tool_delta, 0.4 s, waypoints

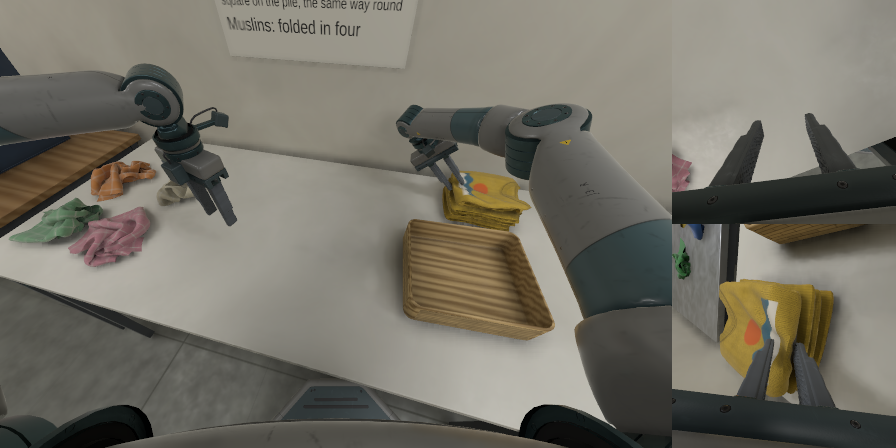R 395 487 603, 69 70 -19, -69 71 16, 28. L -273 394 374, 0 100 0, 86 0 -51, 58. Base. Head 0 49. Camera 581, 0 75 66, 100 0 0

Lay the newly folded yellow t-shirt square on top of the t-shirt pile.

R499496497500500500506 L500500500 B500500500 E500499
